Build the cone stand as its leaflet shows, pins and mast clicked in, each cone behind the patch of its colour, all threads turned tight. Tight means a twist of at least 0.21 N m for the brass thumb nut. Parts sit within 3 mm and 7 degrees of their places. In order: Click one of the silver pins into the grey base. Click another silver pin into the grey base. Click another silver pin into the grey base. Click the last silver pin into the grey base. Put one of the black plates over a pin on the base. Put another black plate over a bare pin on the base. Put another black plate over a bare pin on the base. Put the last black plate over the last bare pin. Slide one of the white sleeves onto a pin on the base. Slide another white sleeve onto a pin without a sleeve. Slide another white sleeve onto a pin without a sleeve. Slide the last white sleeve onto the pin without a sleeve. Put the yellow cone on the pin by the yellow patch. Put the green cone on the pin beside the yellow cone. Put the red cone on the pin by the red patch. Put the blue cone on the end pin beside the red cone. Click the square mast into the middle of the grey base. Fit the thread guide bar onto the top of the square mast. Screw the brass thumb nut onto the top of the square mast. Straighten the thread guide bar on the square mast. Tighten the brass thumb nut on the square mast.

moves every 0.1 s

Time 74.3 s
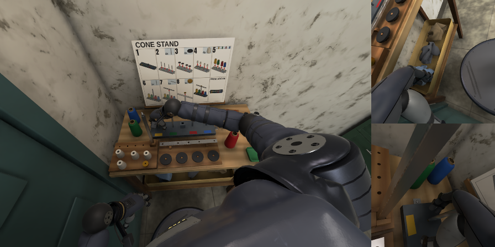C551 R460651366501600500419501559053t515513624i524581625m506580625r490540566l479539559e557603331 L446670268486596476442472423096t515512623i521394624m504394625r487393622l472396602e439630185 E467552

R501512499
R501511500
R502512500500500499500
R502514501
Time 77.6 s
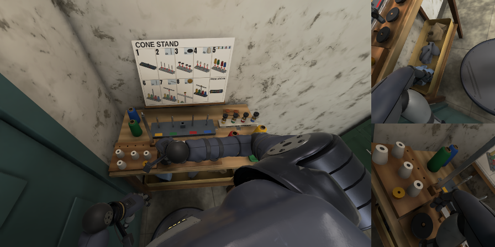C551 R472650323501600500444501583066t515506624i524587625m506587625r490540566l479539559e565613317 L446670268486596476442472423096t515512623i521394624m504394625r487393622l472396602e439630185 E467552

R499508501t500507500i500497500m500497500r500500498l500500498
R499513500t500502500i500499500m500499500r500500501l500499500
R500515500t500506500i500497500m500497500r500500499l500500499
R500514500t500499500i500499500m500499500r500500501l500500501
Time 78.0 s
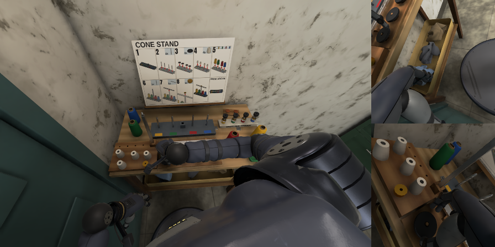C551 R471655324501600500444501583059t515511624i524585625m506585625r490540565l479539559e565614316 L446670268486596476442472423096t515512623i521394624m504394625r487393622l472396602e439630185 E467552

R500510500
R500505499t500497500
hold
R500500500
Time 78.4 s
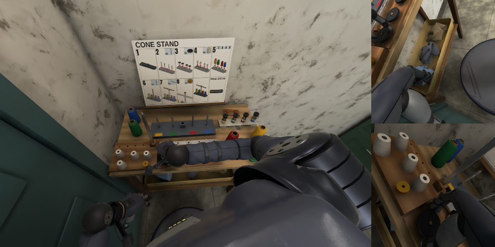C551 R471657324501600500444501583060t515510624i524584625m506584625r490540566l478539559e566615315 L446670268486596476442472423096t515512623i521394624m504394625r487393622l472396602e439630185 E467552

hold
Rt500504500i500496500m500496500
Rt500505500i500495500m500495500
Ri500495500m500495500
Rt500504500i500495500m500495500
Rt500499500i500501500m500495500
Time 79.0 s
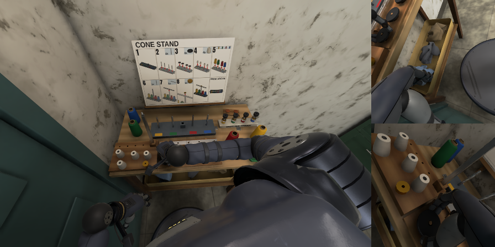C551 R471657324501600500444501583052t515512625i524580626m506578625r490540566l478539559e566615315 L446670268486596476442472423096t515512623i521394624m504394625r487393622l472396602e439630185 E467552

Ri500499500m500500501
Rt501506500i500497500m500499500
Rt501513499i500494500m500496499r500500497l501500497
R500499500t501516498i499493499m500494498
R500492500i499493499r500500497
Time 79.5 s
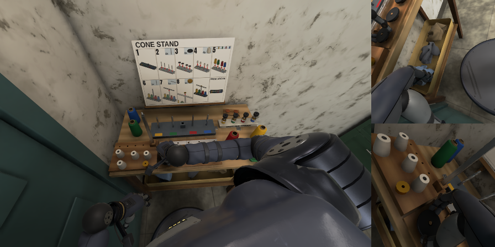C551 R471657324501600500444501583049t515514625i524579626m506578625r490540563l479539557e566615315 L446670268486596476442472423096t515512623i521394624m504394625r487393622l472396602e439630185 E467552

R501482501t501515498i499491499m500492498r500500497l501501497
R503472508
R505465517t500515498r500500497l500500498
R506465528r500501497l500500498e505481520
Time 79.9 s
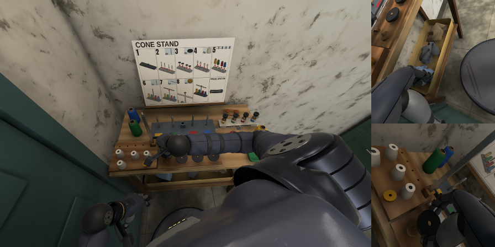C551 R473646327501600500444500583049t515514625i524579626m506577625r490540560l479540554e566612319 L446670268486596476442472423096t515512623i521394624m504394625r487393622l472396602e439630185 E467552

R508469537e508477521
R508473543e510477519
R507477545r500501498l500501498e509479516
R505481546e507481514
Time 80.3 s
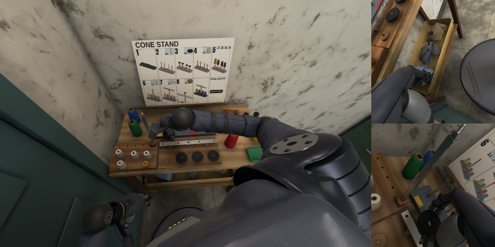C551 R476634347501600500444501583049t515514625i524578626m506577625r490541557l479541552e569602327 L446670268486596476442472423096t515512623i521394624m504394625r487393622l472396602e439630185 E467552

R504484548e505483513
R504488549r499501499l500501499e502485511
R503492548500501501500e500488509
R502499538
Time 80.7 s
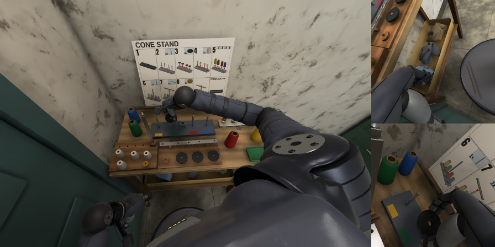C551 R478629367500600499444501583049t515514625i524578626m506577625r490542556l478542551e570596332 L446670268486596476442472423096t515512623i521394624m504394625r487393622l472396602e439630185 E467552

R501504525501500500500
R500504512
R500501504
hold
hold
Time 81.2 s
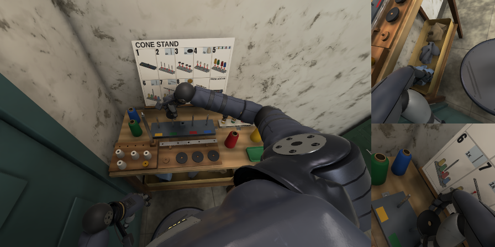C551 R478631372500600500444500583049t515514625i524578626m506577625r490542556l478542551e569595333 L446670268486596476442472423096t515512623i521394624m504394625r487393622l472396602e439630185 E467552

R500502499
R501505499
R501507499
R501508499
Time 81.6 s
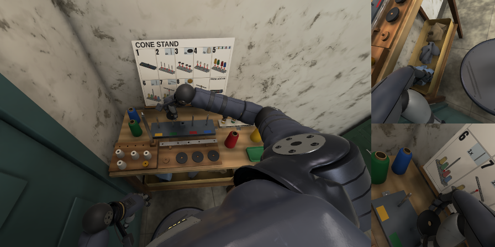C551 R478632372500600500444500583049t515514625i524578626m506577625r490542556l478542551e570595332 L446670268486596476442472423096t515512623i521394624m504394625r487393622l472396602e439630185 E467552

R500507499
R500505499
R500503500
hold
